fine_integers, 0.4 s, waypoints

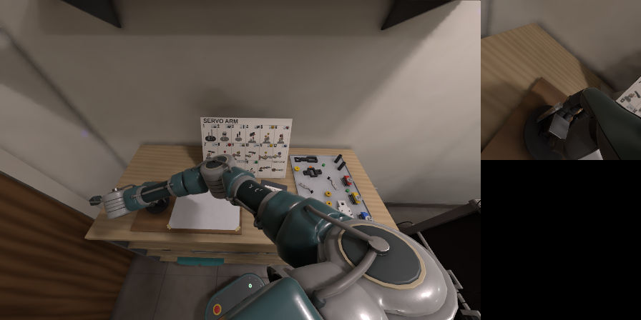R 577 134 64, 2 -1 -100, 87 -50 2, 31, tips 14 25 124, 21 71 125, 4 71 125, -12 65 122, -28 67 109. Base. Head -29 50. Camera 122 -38 703, 56 -31 -77, -49 -87 0
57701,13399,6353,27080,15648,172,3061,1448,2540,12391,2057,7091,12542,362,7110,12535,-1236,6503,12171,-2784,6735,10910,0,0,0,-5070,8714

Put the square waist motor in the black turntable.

57670,13455,6372,27161,15552,343,3719,1443,2120,12396,2056,7379,12557,361,7381,12545,-1238,6983,12172,-2786,7208,10909,2,-34,9,-5058,8721
